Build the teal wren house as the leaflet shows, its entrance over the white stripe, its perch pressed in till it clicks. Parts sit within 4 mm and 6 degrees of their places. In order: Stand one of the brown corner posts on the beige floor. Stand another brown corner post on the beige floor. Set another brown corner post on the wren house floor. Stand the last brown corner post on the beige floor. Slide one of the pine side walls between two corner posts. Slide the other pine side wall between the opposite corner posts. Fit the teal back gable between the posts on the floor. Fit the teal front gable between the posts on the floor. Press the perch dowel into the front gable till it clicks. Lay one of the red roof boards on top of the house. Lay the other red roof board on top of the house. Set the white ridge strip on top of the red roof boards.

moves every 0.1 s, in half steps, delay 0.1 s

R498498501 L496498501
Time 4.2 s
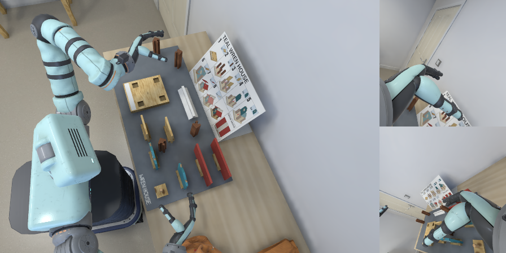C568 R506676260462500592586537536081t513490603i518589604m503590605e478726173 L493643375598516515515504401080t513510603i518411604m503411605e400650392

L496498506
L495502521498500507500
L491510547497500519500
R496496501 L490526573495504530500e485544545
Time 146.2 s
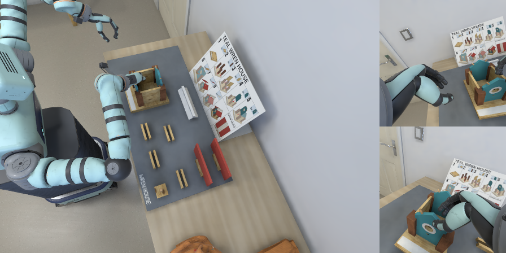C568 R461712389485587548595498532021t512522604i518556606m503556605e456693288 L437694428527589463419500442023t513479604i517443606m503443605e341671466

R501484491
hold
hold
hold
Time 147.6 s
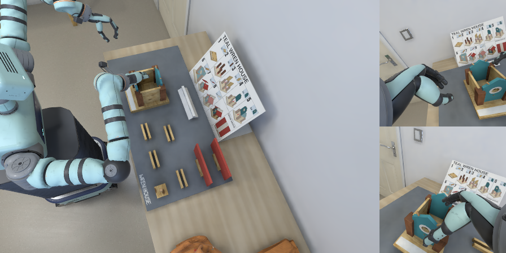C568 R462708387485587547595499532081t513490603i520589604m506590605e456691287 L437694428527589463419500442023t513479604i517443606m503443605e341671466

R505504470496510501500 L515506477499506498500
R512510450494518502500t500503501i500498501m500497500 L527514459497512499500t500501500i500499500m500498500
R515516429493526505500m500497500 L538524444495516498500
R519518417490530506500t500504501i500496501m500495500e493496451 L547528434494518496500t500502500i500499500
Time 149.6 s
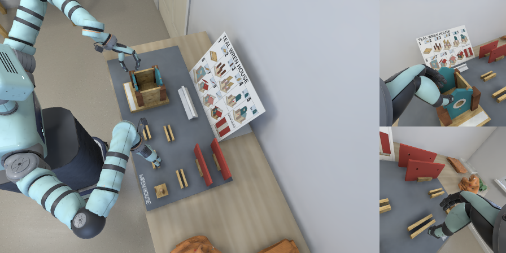C568 R484730307505599515566508426051t513507605i520571605m505570605e442684247 L458707399518585450405501468028t512481604i518440606m503440605e369668460

R521520412487534505500t500504500i500495500m500497500e489494489
R521520417487532505500t500504500i500495500m500496500e490492491
R519518424489530504500t500504500i500496500e493494494
R516514438491524504500t500504500i500497500m500497500e499504496
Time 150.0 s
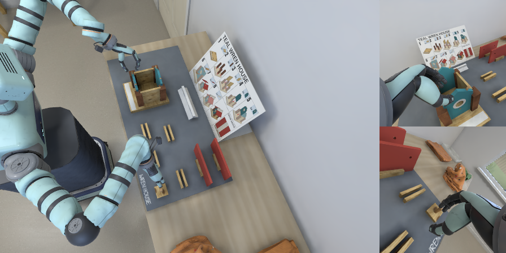C568 R489735287502600505544504410041t513512605i520565605m505565606e438683243 L458707399518585450405501468028t512481604i518440606m503440605e369668460

R510508455494516502500t500505499i500497499m500497499
R504504473496510501500t501514497i500492499m500492498
Rt500502500i500499500m500499500
Rt500497501i500502501m500502501
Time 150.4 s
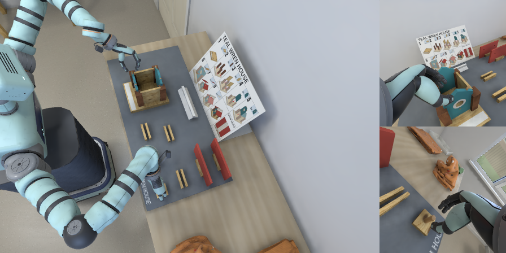C568 R492738277500600501531501405029t513519604i520560605m505560605e437683241 L458707399518585450405501468028t512481604i518440606m503440605e369668460

R498498501t499494501
R498498501
hold
hold
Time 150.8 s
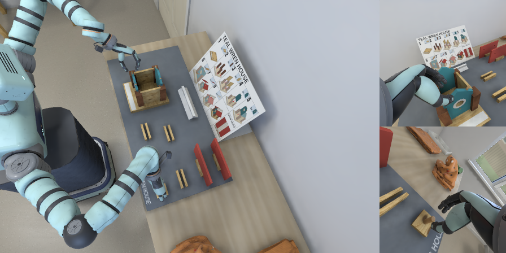C568 R492738277500600500531500405033t513516604i520562606m505562605e437683241 L458707399518585450405501468028t512481604i518440606m503440605e369668460

hold
hold
hold
R499496503
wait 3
R496512501t500501500i500499500m500499500
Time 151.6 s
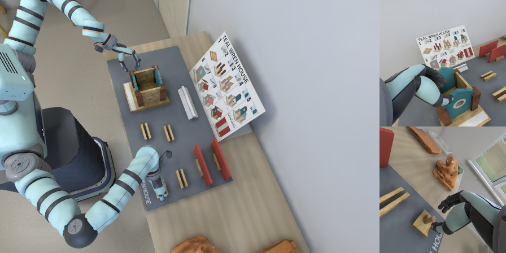C568 R492738277500600500531500405033t513516604i520562606m505562606e438683242 L458707399518585450405501468028t512481604i518440606m503440605e369668460

R496526501t500503500i500496500m500497500
R498528501i500497499m500498499
R498524501t501508499i500495499m500496499
R498512501t500501500i500499500m500499500
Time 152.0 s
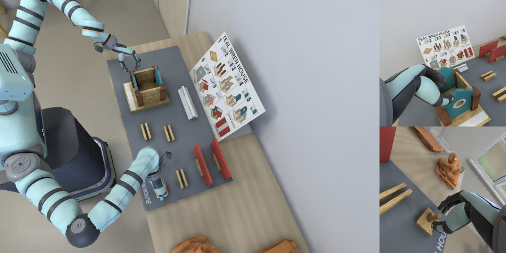C568 R492744277500600500531500405028t513519604i520559605m505560605e439685242 L458707399518585450405501468028t512481604i518440606m503440605e369668460

R497502499t500504500i500497500m500497500
Rt500498500i500501500m500500501
Rt500501500i500498500m500498500
Rt500503500i500496500m500495500
R498496501
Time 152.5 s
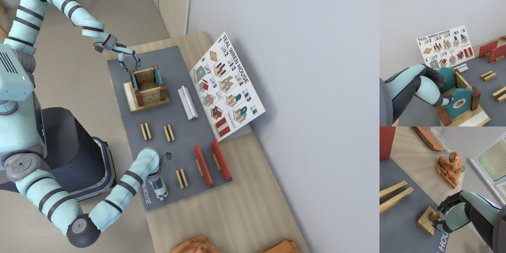C568 R492745277500600500531500405023t513521604i520557605m505558605e439686242 L458707399518585450405501468028t512481604i518440606m503440605e369668460

Rt500504500i500495500m500495500
Rt500503500i500496500m500495500
Rt500503500i500495500m500495500
Rt499503500i500495500m500495500
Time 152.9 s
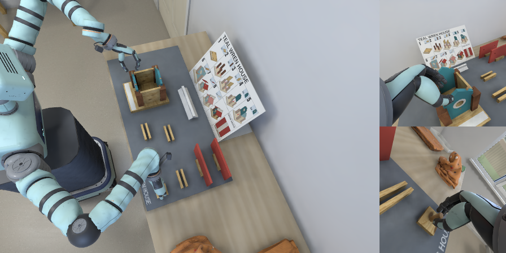C568 R492745277500600500531500405013t513526604i520551605m505551605e439686242 L458707399518585450405501468028t512481604i518440606m503440605e369668460

Rt499503500i500495500m500495500
Rt500499500i500495500m500499500
Rt500502499i500499499m500498499
Rt501508498i499498499m500497498
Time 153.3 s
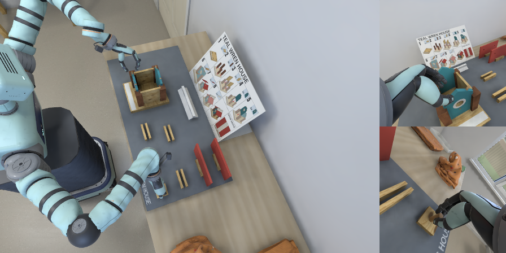C568 R492745277500600500531500405008t513526605i520547606m505547606e439686242 L458707399518585450405501468028t512481604i518440606m503440605e369668460

Rt501513496i499497498m500495497
Rt501510497m500496498
Ri499496498m499495498
hold
